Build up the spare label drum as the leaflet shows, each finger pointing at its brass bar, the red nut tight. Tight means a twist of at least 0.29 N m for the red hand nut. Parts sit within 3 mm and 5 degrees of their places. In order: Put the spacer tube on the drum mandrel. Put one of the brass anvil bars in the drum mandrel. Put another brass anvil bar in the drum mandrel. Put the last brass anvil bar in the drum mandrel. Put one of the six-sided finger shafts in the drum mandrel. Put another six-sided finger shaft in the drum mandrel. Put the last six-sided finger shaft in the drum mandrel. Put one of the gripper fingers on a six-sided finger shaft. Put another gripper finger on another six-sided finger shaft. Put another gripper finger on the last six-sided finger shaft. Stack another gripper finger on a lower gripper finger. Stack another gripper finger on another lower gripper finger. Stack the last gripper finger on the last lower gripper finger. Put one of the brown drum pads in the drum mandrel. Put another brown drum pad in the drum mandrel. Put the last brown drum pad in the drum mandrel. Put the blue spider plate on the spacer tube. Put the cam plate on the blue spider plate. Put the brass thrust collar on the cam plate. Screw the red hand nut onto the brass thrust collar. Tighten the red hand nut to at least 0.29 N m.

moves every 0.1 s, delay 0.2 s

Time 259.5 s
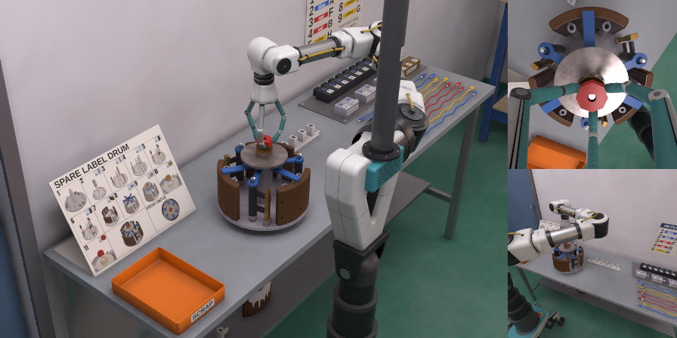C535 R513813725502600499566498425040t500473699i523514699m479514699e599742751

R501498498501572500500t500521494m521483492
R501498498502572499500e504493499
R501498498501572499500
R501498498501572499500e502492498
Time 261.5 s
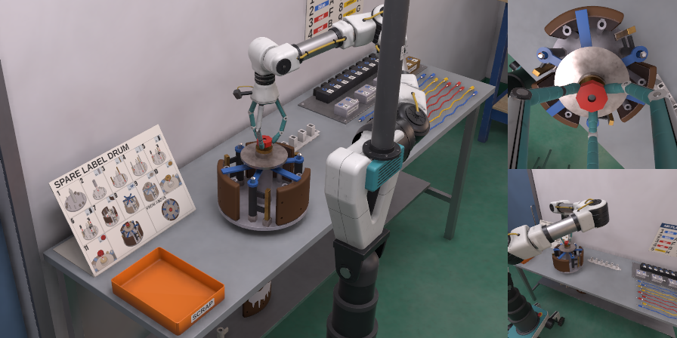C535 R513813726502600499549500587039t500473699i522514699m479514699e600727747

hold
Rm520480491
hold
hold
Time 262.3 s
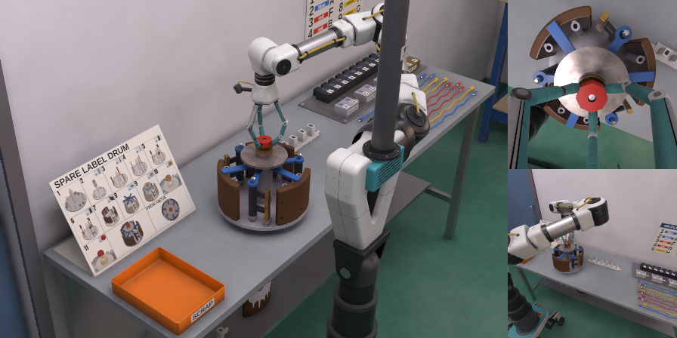C535 R513813726501600500568499573041t500472699i522515699m478514700e600727747

R499499498499448500500t500497499i502499499m499501499
R499499498499437501500t500497500m498501500
R500499498499430501500t500494500i506501499m493503500e504511504
R501499499499428501500i506503500m493503500
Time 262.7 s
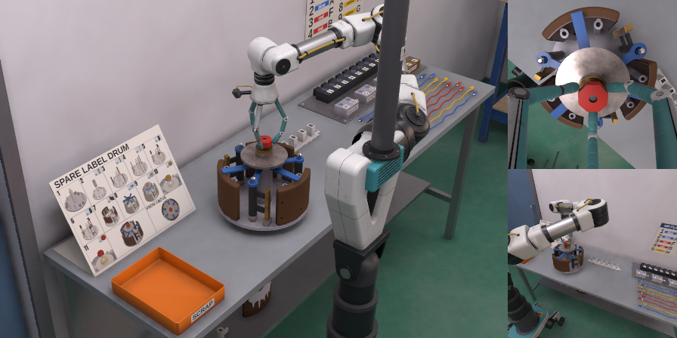C535 R513813725502600499530500595046t500470699i525516699m476515699e599728747

R500499499499427501500
R500500498499427500500m498501500e502510503
R500499498499427500500
R500498498499427500500
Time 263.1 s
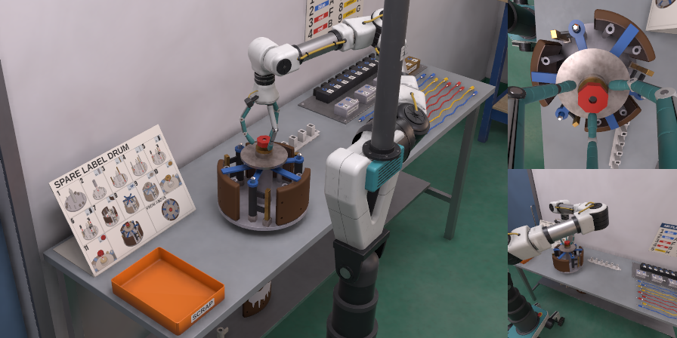C535 R513813725501600499439501579059t500465699i531518699m468518699e600732749

R500498498498427500500e502510503
R501499499498427500500
R500499499498427500500e501507502
R500499498499427501500
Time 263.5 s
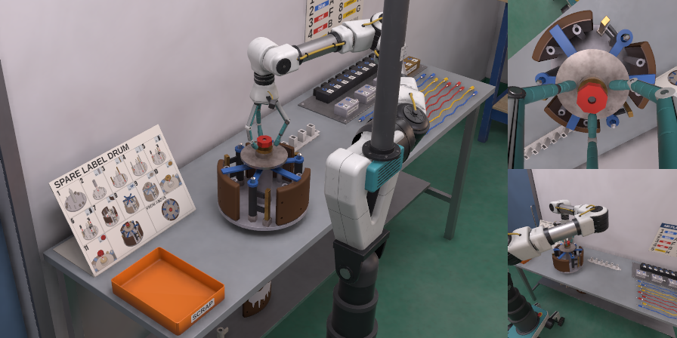C535 R513813725502600498400502503059t500465699i531518699m468518699e600735750

R500499498499427501500
R500499498499427501500e502508502
R500499499499427501500
R500498499499427501500
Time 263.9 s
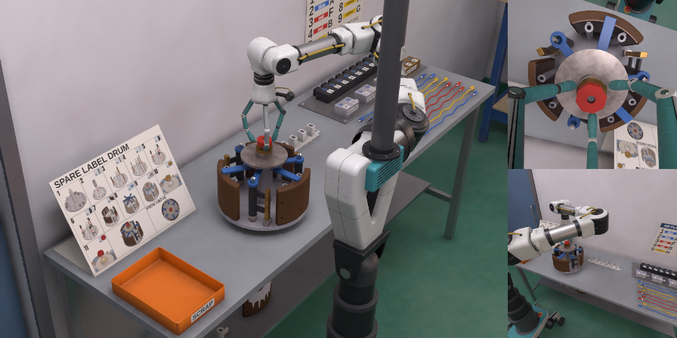C535 R513813725502600499426500433059t500465699i531518699m468518699e599737750

R500499498499426501500e502509502
R500499498499426500500
R500499498499427500500e500505501
R500499498499427500500
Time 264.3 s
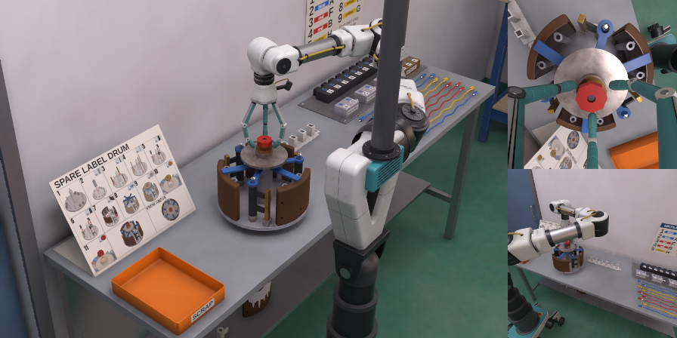C535 R513813725502600499504499400059t500465699i531518699m468518699e599740751

R500499499499427501500
R500499498499427501500e504509502
R501499498498427501500
R500498498499429501500e503506501
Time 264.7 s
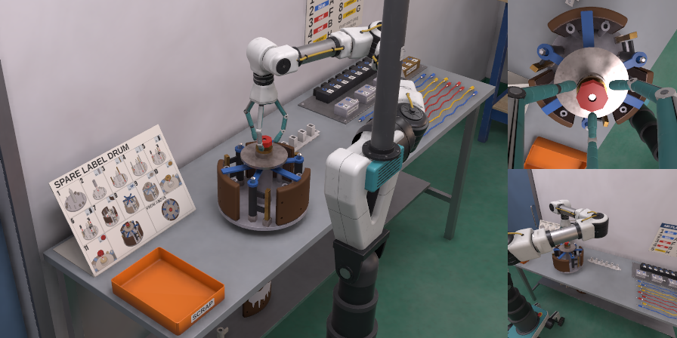C535 R513813725502600499579498439059t500465699i531518699m468518699e599742751

R500499498499440501500
R500499499499454500500
R500499499500472500500
hold
